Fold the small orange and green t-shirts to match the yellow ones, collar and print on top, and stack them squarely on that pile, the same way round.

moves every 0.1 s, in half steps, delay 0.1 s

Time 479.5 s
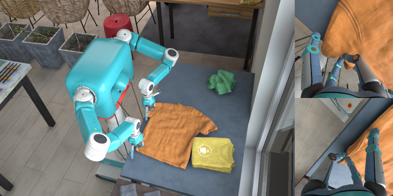C548 R444835461498600501592502461000t500496624i581500620m500509623r424500622e415745406 L464834527498600500597502476000t500505623i576500622m500492623r418500620e501785589

R494480503501500504500 L496470501503504504500
R496482503 L498470500500504502500
R498482500502500502500 L500470500500504502500
R500482498502500502500 L502472500
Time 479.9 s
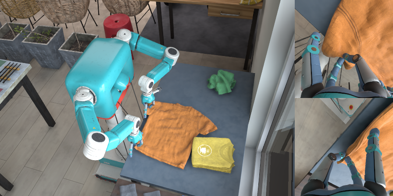C548 R443832461496600501592505461000t500496624i581500620m500509623r425500622e414742406 L463828527496600501596504473000t500505623i575500622m500492623r418500619e501782588

R502482500501500504500 L506472497500502502500
R502484500 L506472497501502504500
R502486500500500502500 L508474497501502504500
R502488500 L506480497
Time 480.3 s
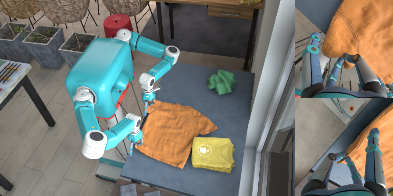C548 R443828461494600502592507461000t500496624i581500620m500509623r425500622e413740406 L465822527494600502596507472000t500505623i575500622m500492623r418500619e502779587

R502490500500500502500 L504484499e506478499
L502490500500502500500
hold
hold
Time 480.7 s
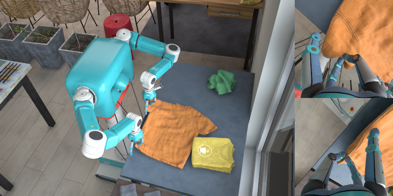C548 R444827461492600502592508461000t500496624i581500620m500509623r425500622e413739406 L466820526493600502595507471000t500505623i575500622m500492623r418500619e503776587

hold
hold
hold
hold
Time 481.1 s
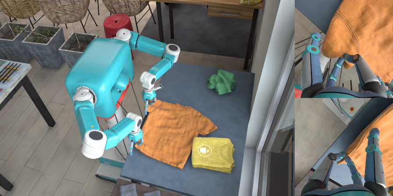C548 R444827461492600502592508461000t500496624i581500620m500509623r425500622e413739406 L466820526493600502595507471000t500505623i575500622m500492623r418500619e503776587

R500496500 L502494500
R502496498 L506488497
R504494497500502502500 L511484494500502500500
R504494497503502504500 L515480492500504502500
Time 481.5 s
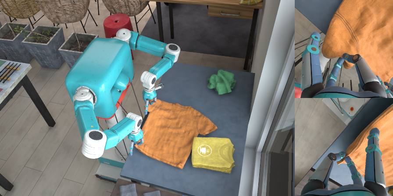C548 R444827460492600502592508461000t500496624i581500620m500509623r425500622e413739406 L467819526493600502595507470000t500505623i575500622m500492623r417500619e504775587

R506492497503502504500 L520478489500504502500
R508492497501502504500 L524476488500506500500
R510492496501504504500 L528476485500506500500
R511494494501504506500 L532478485500506502500
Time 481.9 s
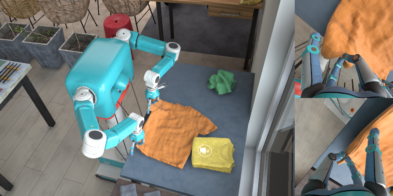C548 R446826460489599504591511459000t500496624i581500620m500509623r425500622e413739406 L471814523492600503594508467000t500505623i575500622m500492623r417500619e504772587

R513496492503502508500 L534484483501506504500
R515496494503502508500 L536488482501506504500
R515496494501502508500 L537488480501506504500
R517496491502502510500 L537490480501504504500
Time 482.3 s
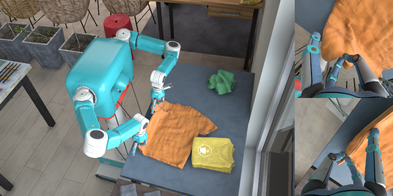C548 R449825458484599506589517458000t500496624i581500620m500509623r425500622e415739407 L479811519489599504592511463000t500505623i575500622m500492623r417500619e505769586

R519496491504500510500 L537492480501504504500
R519496491504500510500 L537496480501504504500
R517498491504502510500 L538500482501504504500
R517502491504502512500 L538506482501504506500
